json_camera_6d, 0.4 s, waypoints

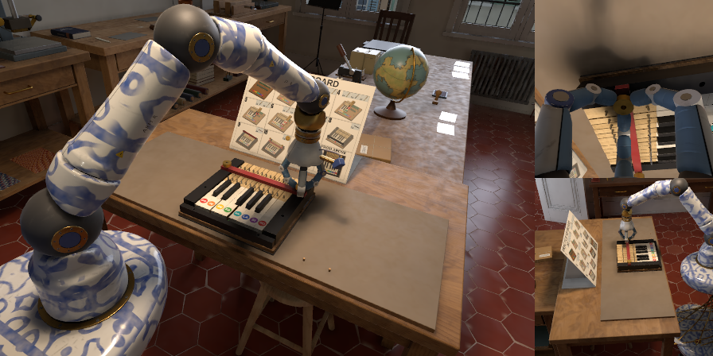R 86 30 899, -5 83 55, -92 17 -35, 21, tips 0 -19 133, 15 9 133, -17 10 133. Base. Camera 585, 5 -83 -55
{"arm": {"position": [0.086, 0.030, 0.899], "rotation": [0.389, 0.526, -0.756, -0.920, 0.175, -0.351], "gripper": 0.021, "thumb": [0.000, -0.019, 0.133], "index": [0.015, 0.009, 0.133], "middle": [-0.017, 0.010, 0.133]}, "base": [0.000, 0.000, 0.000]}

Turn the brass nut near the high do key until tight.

{"arm": {"position": [0.085, 0.031, 0.899], "rotation": [-0.363, 0.497, -0.788, -0.930, -0.245, 0.274], "gripper": 0.003, "thumb": [0.000, -0.009, 0.125], "index": [-0.003, -0.001, 0.119], "middle": [0.002, -0.002, 0.120]}, "base": [0.000, 0.000, 0.000]}
